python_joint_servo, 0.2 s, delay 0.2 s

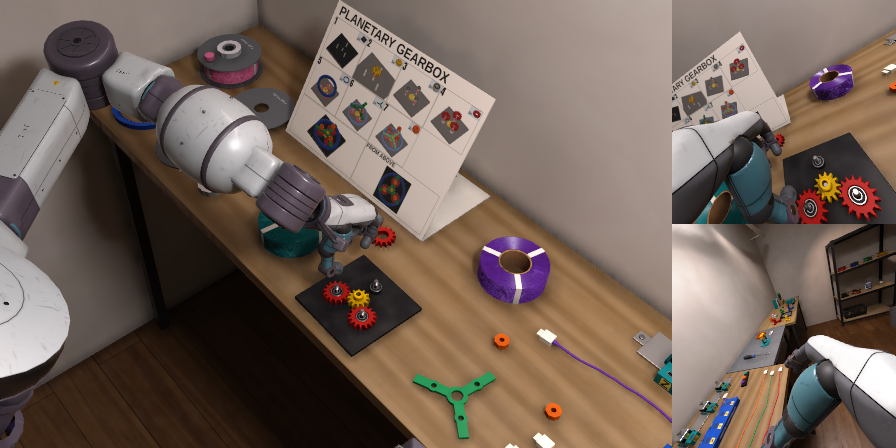R joints 20 104 34 138 -127 90 -27, 646 -412 274, 77 14 -62, 16 -99 -2, 119, tips 21 -14 152, 30 130 154, 6 130 155. L joints 143 56 -107 122 59 -84 95, 721 238 60, 1 0 -100, -90 -44 -1, 35, tips 23 -20 139, 23 -96 141, 9 -54 92. Torso joints 294. Base. Camera 318 -625 1143, 27 63 -72, 92 -39 0
right.servo_j([0.349, 1.812, 0.594, 2.415, -2.221, 1.563, -0.467])
right.gripper.move(0.119)
right.move_thumb(0.021, -0.014, 0.152)
right.move_index(0.030, 0.130, 0.154)
right.move_middle(0.006, 0.130, 0.155)
left.servo_j([2.499, 0.972, -1.867, 2.131, 1.036, -1.470, 1.654])
left.gripper.move(0.035)
left.move_thumb(0.023, -0.020, 0.139)
left.move_index(0.023, -0.096, 0.141)
left.move_middle(0.009, -0.054, 0.092)
torso.move(0.294)
base.move(0.000, 0.000, 0.000)

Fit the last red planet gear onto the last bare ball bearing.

right.servo_j([0.349, 1.815, 0.595, 2.413, -2.219, 1.564, -0.467])
left.servo_j([2.477, 1.082, -1.860, 1.949, 1.183, -1.025, 0.914])
left.move_index(0.023, -0.097, 0.142)
left.move_middle(0.009, -0.054, 0.093)
torso.move(0.293)
